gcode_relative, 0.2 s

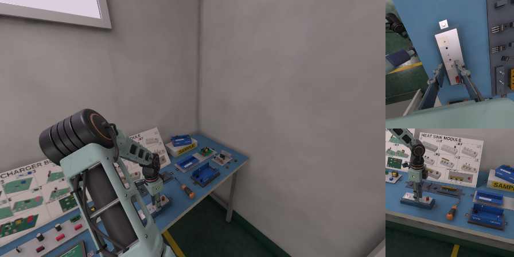R 379 -277 908, 1 0 -100, 95 -31 1, 32. Base. Camera -34 55 1570, 46 -78 -42, -86 -50 0

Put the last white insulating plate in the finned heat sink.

G91 G1 X0.4 Y0.3 Z4.0
